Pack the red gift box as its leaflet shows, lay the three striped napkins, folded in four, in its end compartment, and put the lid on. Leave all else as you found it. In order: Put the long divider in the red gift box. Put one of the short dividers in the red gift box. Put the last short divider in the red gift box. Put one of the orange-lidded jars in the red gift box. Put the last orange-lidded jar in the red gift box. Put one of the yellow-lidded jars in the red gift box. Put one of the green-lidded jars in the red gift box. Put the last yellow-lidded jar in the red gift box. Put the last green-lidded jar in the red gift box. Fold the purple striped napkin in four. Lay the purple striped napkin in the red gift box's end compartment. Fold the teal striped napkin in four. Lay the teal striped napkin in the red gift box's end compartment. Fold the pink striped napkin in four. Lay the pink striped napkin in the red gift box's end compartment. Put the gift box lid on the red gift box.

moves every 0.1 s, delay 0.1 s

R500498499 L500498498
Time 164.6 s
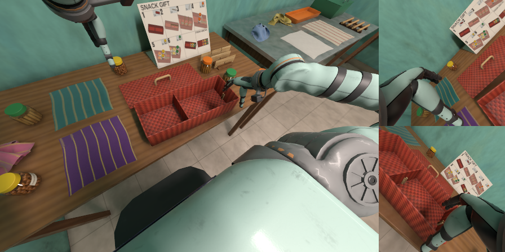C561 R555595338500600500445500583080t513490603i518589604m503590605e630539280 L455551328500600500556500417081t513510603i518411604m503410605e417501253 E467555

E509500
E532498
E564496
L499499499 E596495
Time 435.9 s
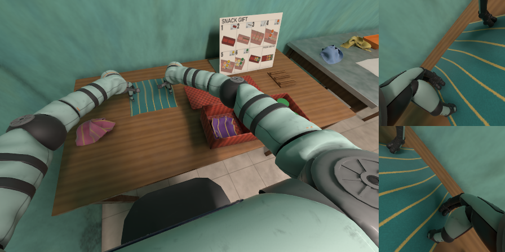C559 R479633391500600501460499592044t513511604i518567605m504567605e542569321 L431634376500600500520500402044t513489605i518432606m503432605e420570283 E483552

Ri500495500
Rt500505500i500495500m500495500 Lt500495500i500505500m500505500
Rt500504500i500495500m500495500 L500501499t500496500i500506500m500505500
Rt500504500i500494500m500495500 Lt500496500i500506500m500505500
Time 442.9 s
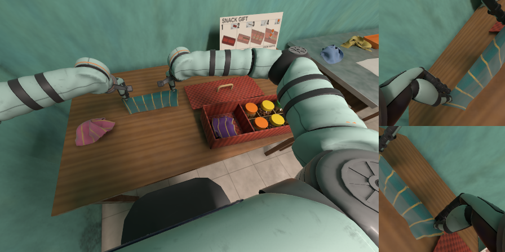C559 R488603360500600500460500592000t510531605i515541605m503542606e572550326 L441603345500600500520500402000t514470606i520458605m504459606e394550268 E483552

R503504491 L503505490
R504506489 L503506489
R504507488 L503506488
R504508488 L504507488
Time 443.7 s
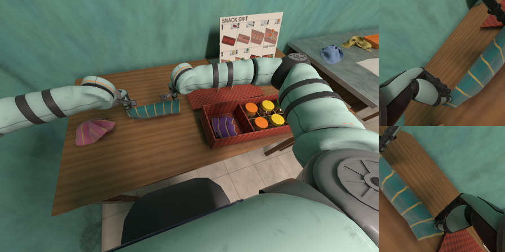C559 R491610352500600500460500592000t510531605i515541605m503542606e575553326 L443610336500600500520500402000t514470606i520458605m504459606e391554265 E483552

R504510489 L503510489
R504510489 L503510489
R504511489 L503510489
R503510489 L503510489
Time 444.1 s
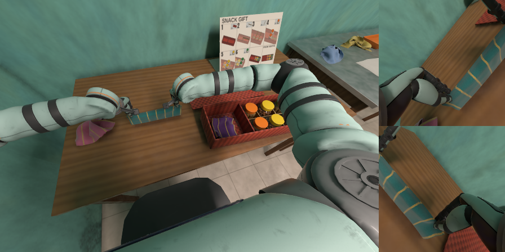C559 R493616347500600500460500592000t510531605i515541605m503542606e576556325 L445615332500600500520500402000t514470606i520458605m504459606e391557264 E483552

R503510489 L503510489
R504510489 L503510489
R504509489 L504510489
R504509489 L504509488
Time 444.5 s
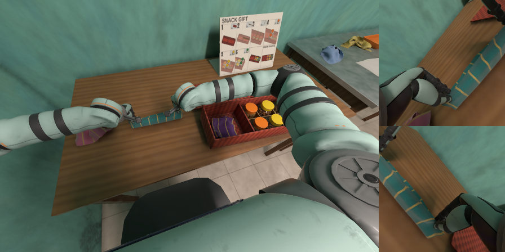C559 R494621342500600500460500592000t510531605i515541605m503542606e577560324 L446621327500600500520500402000t514470606i520458605m504459606e390560263 E483552

R504509488 L504509488
R504509488 L503509488
R504509488 L503508488
R504508488 L503509488
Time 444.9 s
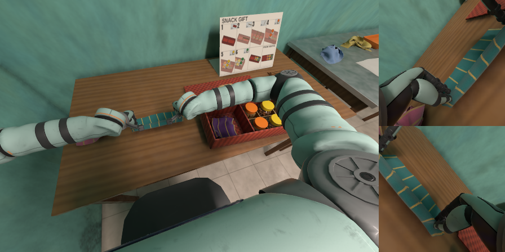C559 R496625338500600500460500592000t510531605i515541605m503542606e578563323 L448625322500600500520500402000t514470606i520458605m504459606e390564261 E483552

R504508488 L504509488e500505498
R504508489 L504508488e500504498
R504507490 L503507489
R503506491 L502506491
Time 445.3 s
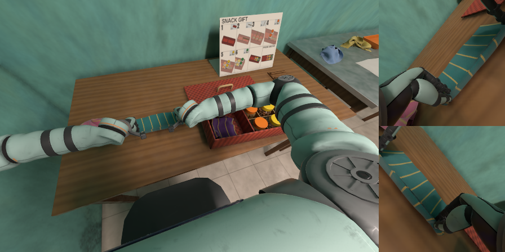C559 R497630333500600500460500592000t510531605i515541605m503542606e579567322 L449630318500600500520500402000t514470606i520458605m504459606e390567260 E483552

R502504492 L502504493
R502503494e499501500 L501503494
hold
R501499499
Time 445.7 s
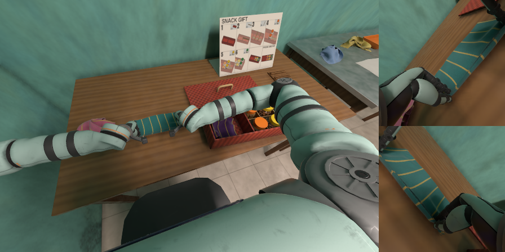C559 R498632330500600500460500592000t510531605i515541605m503542606e579569322 L450632315500600500520500402000t514470606i520458605m504459606e390569259 E483552

R501499499
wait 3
Rt503509497i502494498m500500499 Lt500488496i497505498m500500499
Rt503497499i502507500m500511499 Lt499501498i498493500m500489500
Rt502488500i502517501m500519501 Lt499511499i498483501m500486500
Rt502486500i502520500m500516500 Lt500513499i499481500m500483499
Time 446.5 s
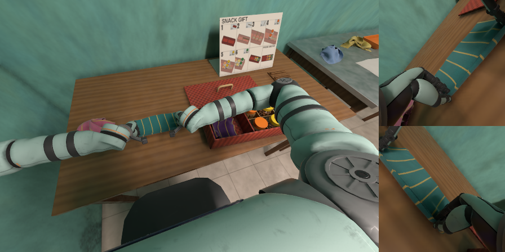C559 R498632330500600500460500592002t512530604i517544605m503547605e579569322 L450632315500600500520500402003t513470605i519456606m504453605e390569259 E483552

R500498499i501515500 L501498499i499486499m500488500
Rt500495500i501506499 Lt500505500m500494500
Ri500501500 Li500499499
hold
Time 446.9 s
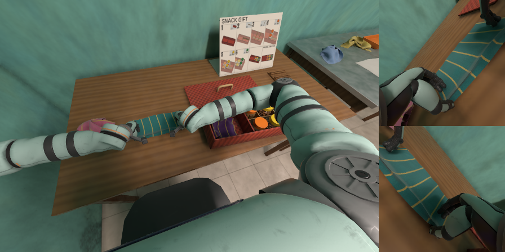C559 R498632330500600500460500592030t513518605i518561605m503560605e579569322 L450632315500600500520500402030t513482604i518439605m504440605e390569259 E483552

Li500500501
hold
R500498499
L500498499
R500497499
L500497499
R501497499 L501496499
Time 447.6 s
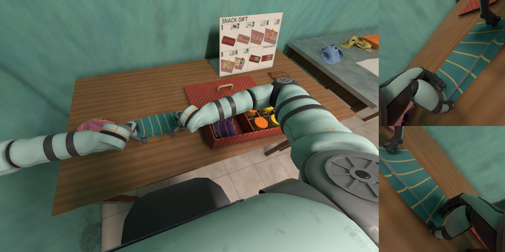C559 R498632330500600500460500592030t513517605i518561606m503560605e579568322 L450632315500600500520500402030t513482605i518439606m504440605e390569259 E483552

R501496499 L501496499
R500495499 L500495499
R500493499 L500494499
R500491499 L500491499
